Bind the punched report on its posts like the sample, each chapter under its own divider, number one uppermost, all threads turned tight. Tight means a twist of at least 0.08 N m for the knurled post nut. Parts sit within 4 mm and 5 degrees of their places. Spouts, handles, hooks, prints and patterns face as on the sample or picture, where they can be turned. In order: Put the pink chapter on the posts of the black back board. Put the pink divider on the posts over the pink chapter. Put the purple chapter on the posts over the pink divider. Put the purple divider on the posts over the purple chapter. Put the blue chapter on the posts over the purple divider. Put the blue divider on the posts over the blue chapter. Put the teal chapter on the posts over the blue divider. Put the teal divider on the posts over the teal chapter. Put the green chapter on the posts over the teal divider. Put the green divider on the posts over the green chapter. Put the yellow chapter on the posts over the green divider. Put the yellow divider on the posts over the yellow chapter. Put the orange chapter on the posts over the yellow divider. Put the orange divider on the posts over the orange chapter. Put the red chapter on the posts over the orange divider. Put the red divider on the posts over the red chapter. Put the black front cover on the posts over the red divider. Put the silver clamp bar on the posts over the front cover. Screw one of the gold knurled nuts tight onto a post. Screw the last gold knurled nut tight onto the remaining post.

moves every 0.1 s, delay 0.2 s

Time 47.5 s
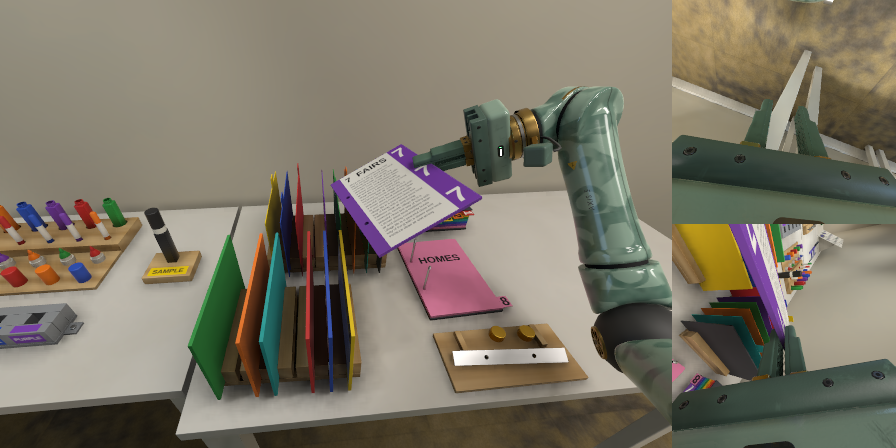C537 R533554358407533514466406495005e590584294 L450670272518595523403521488029e436615186 E488537

R540532514499506512500e500515486
R540534514499506511500e499513488
R538537513499507509500
R536539513499507507500
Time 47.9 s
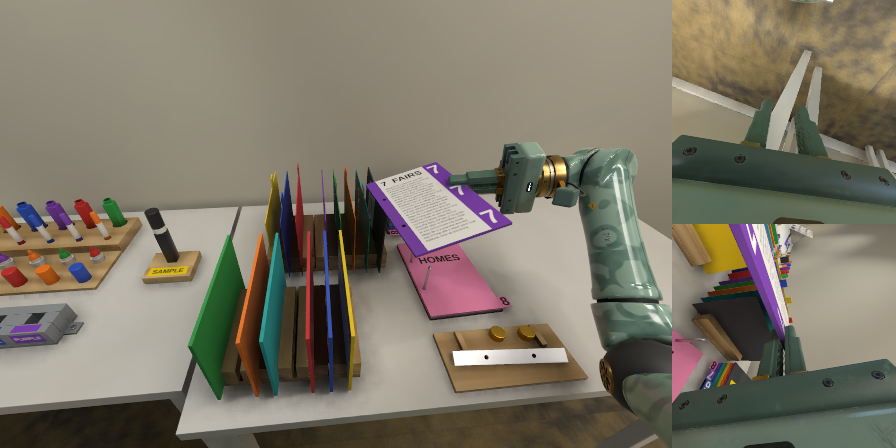C537 R551567364404515522484401497005e591591288 L450671272518595523403521488029e436615187 E488537

R533540511499505505500
R530541509
R525538507499501501500
R518532505
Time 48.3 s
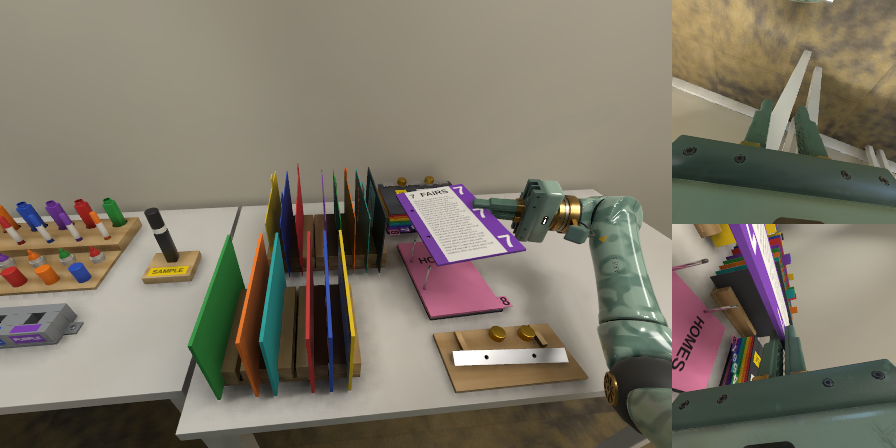C537 R567583369405506529493400498005e593590287 L450670272518595523403521488029e436615186 E488537

R510522503
R504512501
R501505500
hold
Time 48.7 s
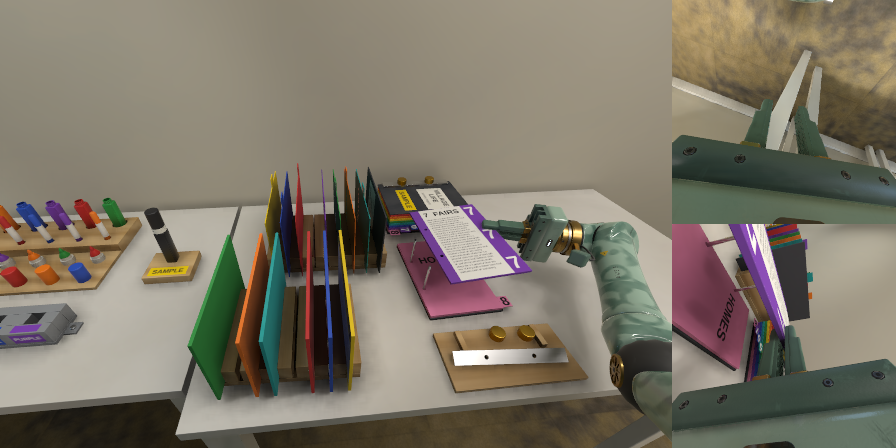C537 R574594371405506530494400499005e593587290 L450670272518595523403521488029e436615186 E488537

hold
hold
R495500499
R491501498
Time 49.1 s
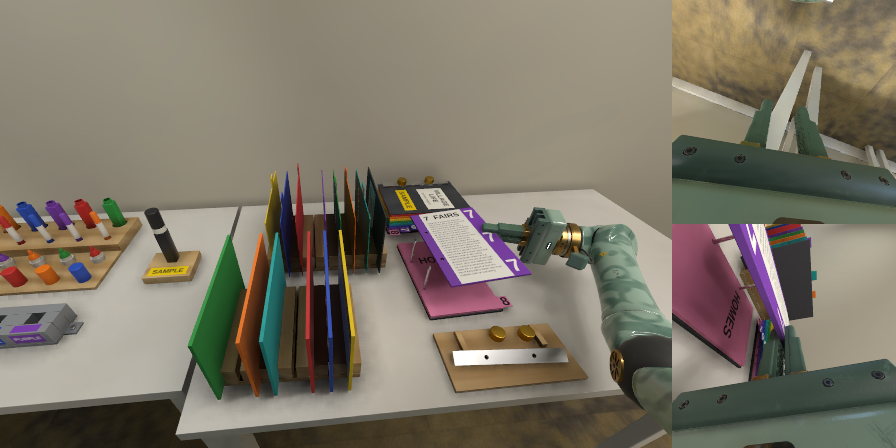C537 R574595371405506530493400499005e594586290 L450670272518595523403521488029e436615186 E488537

R489501498
R490501498
R492502498
R495503498
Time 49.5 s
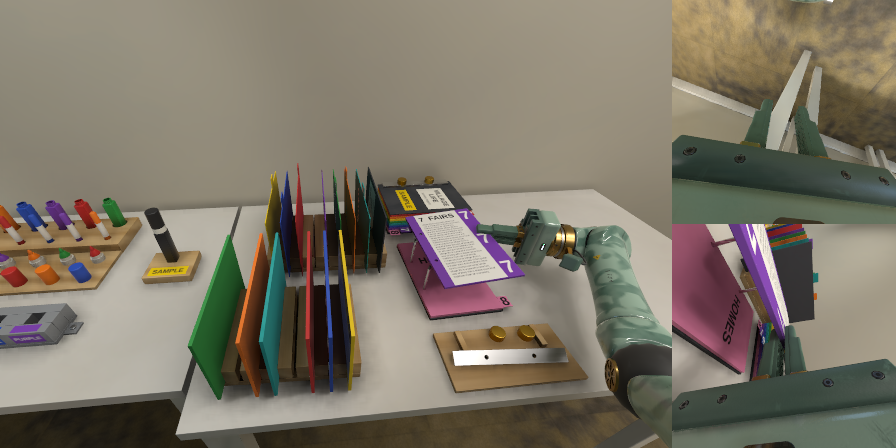C537 R570596370405506530493400499005e592590288 L450670272518596523403521488029e436615186 E488537

R498504499
R499504500
R499504500
R500505499499501500500
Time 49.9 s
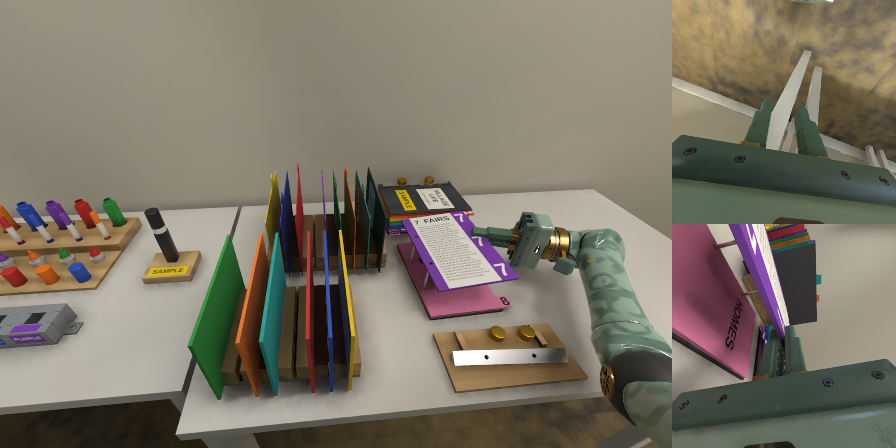C537 R569598370405506530493400499005e591591288 L450670272518595523403521488029e436615186 E488537

R500506499
R500507500
hold
hold
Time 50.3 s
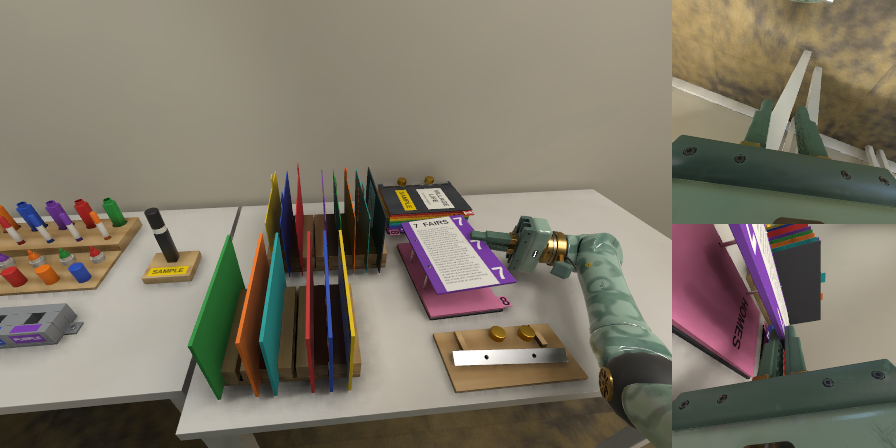C537 R569601370405506531493400500005e591591288 L450670272518595523403521488029e436615187 E488537

hold
R500497499
R501495499
hold
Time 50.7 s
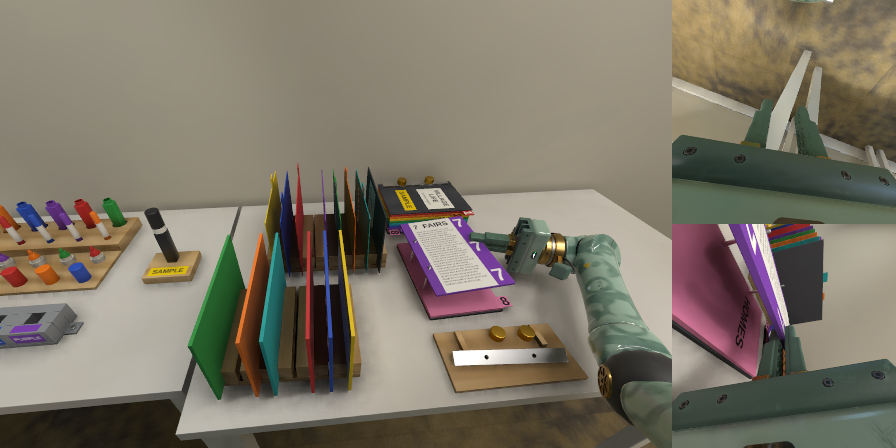C537 R569601370405507530493400500005e591591288 L450670272518595523403521488029e436615186 E488537

hold
R500501500
R500503500
hold
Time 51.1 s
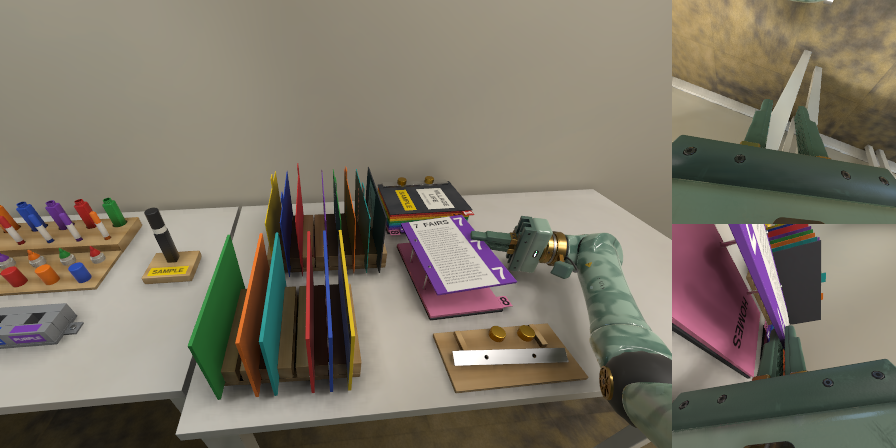C537 R569600370405506531493400500005e591591288 L450670272518595523403521488029e436615186 E488537

hold
hold
R500503499500500500500
R500506499500500499500
R499510499500500497500
